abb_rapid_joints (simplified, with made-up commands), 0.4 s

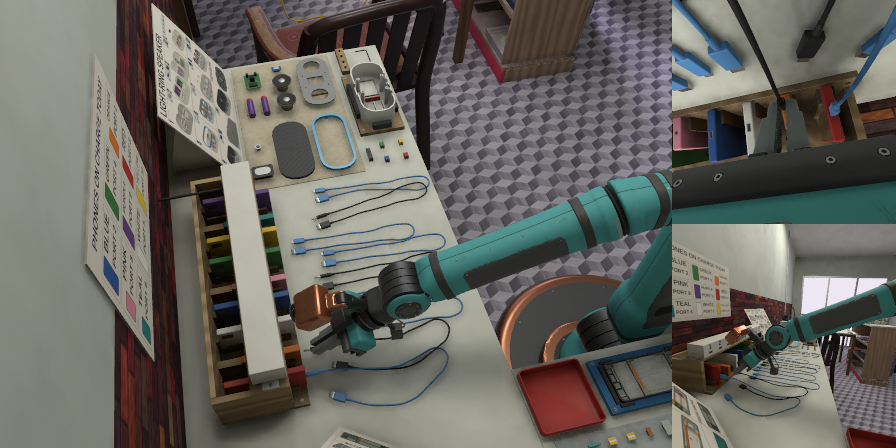R joints 14 -2 116 7 19 -9, 753 -163 896, 72 -14 -68, 19 98 0, 7. Camera 889 310 1964, -21 -55 -81, -92 39 -3
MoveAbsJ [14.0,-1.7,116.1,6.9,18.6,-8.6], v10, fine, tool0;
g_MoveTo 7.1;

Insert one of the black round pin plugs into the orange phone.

MoveAbsJ [13.8,-0.2,114.5,6.6,18.7,-8.2], v40, fine, tool0;
g_MoveTo 0.1;
